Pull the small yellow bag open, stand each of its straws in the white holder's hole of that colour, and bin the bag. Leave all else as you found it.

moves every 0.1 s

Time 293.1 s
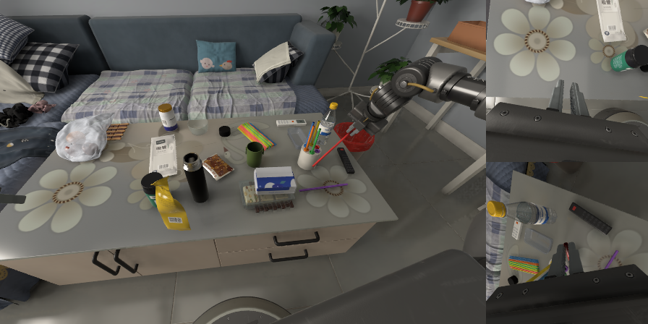C545 R608612405500587549568536436008e633543317 L358605319503587550600500495014e345541225

R486445516524479487500
R484449513523479487500
R482455509523479487500
R480460505523480487500e516504478
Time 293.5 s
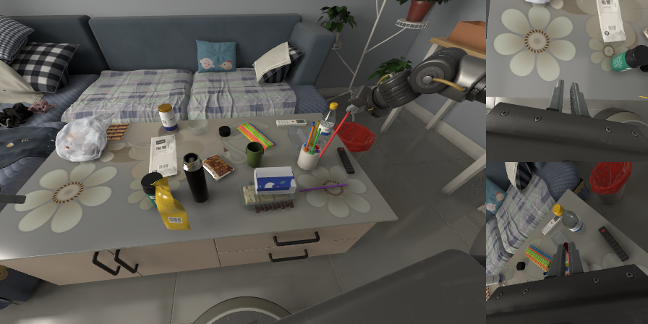C545 R601591410496567574589535473008e639542309 L358605319503587550600500495014e345541225

R479465502524479487500
R479469500524479487500
R480476496524479487500
R479481493524479487500
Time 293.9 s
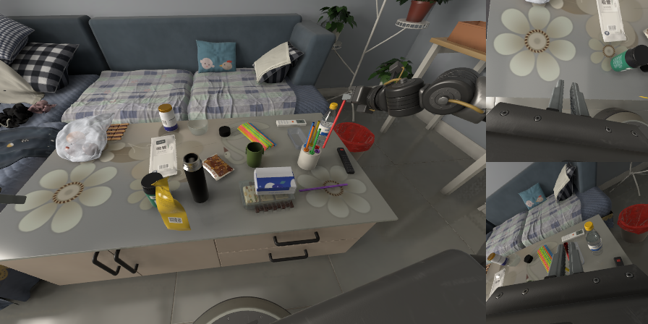C545 R593580409482541589597520510008e646547300 L358605319503587550600500495014e345541225

R474489491523478487500
R471498491522479488500
R477513494516486492500
R489523498508493497500
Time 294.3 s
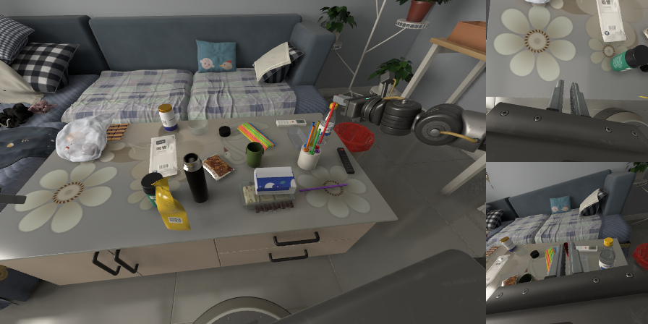C545 R583581406466522592594500535008e648552295 L358605319503587550600500495014e345541225

R495520500
R499509500501499500500
hold
R500500500
hold
